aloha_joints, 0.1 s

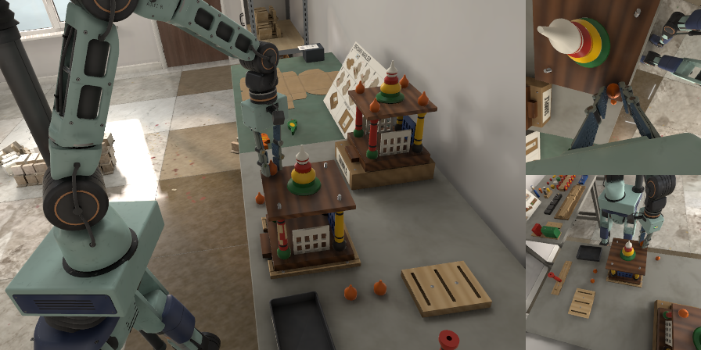R joints -30 20 14 110 -6 51 -85, 362 296 214, 1 0 -100, -74 -67 0, 27. Torso joints 404. Base. Camera 471 -565 765, -13 82 -55, 99 9 -10
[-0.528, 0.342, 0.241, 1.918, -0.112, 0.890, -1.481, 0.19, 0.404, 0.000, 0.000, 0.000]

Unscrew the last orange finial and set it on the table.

[-0.436, 0.349, 0.349, 1.921, -0.156, 0.891, -1.958, 0.15, 0.404, 0.000, 0.000, 0.000]
